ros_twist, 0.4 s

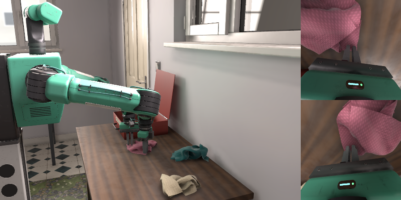R 544 -46 16, 0 0 -100, 60 80 0, 7. L 495 92 14, 0 0 -100, -96 29 0, 8. Base. Camera 130 -1332 618, 32 92 -23, 94 -33 -2

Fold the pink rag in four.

right_twist: {linear: {x: -0.026, y: -0.021, z: 0.006}, angular: {x: 0.08, y: -0.06, z: 0.00}}
right_gripper: {position: 0.009}
left_twist: {linear: {x: -0.015, y: 0.006, z: 0.004}, angular: {x: -0.05, y: -0.13, z: 0.00}}
left_gripper: {position: 0.014}
cmd_vel: {linear: {x: 0.000, y: 0.000}, angular: {z: 0.000}}
